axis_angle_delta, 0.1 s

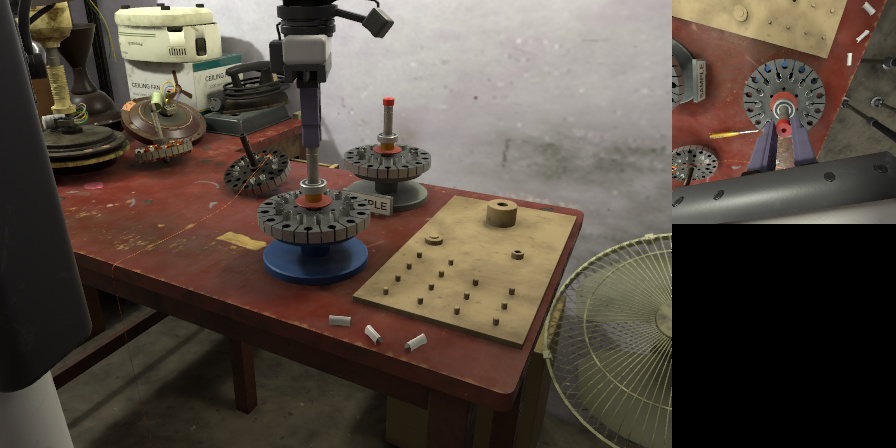R 642 -89 177, 0 -1 -100, -97 -25 0, 18. Base. Camera 9 -319 354, 87 28 -41, 30 -95 -1

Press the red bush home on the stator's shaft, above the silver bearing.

position: 0.0 0.0 0.0; gripper: 4.0
